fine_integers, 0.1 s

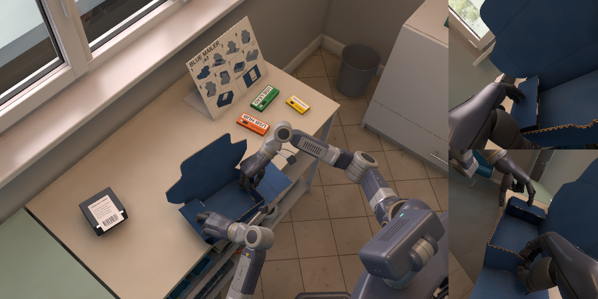R 559 -93 43, -16 23 -96, 34 93 16, 1, tips 16 42 121, 23 59 124, 6 58 124, -10 42 57, -21 41 52. L 540 124 73, 31 7 -95, -93 -19 -31, 86, tips 15 4 125, 24 -97 125, 6 -98 125, -10 -41 66, -22 -39 60. Base. Camera 85 558 1458, 38 -41 -83, -72 -69 1
55873,-9332,4308,-4841,-28898,-2984,90,1571,4250,12142,2262,5877,12428,583,5803,12352,-1000,4173,5667,-2150,4075,5153,54000,12361,7304,-22276,18201,-2867,8637,1457,380,12452,2399,-9737,12505,619,-9777,12493,-997,-4058,6603,-2163,-3869,5999,0,0,0

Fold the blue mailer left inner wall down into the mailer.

55964,-9323,4237,-4847,-28893,-2983,0,1569,4490,12108,2262,5655,12373,583,5613,12362,-1017,4285,5558,-2118,4098,5118,53861,12315,6265,-22543,18471,-2523,7141,1466,369,12456,2431,-9787,12482,619,-8477,12693,-999,-4064,6611,-2132,-3917,5964,-9,-3,0
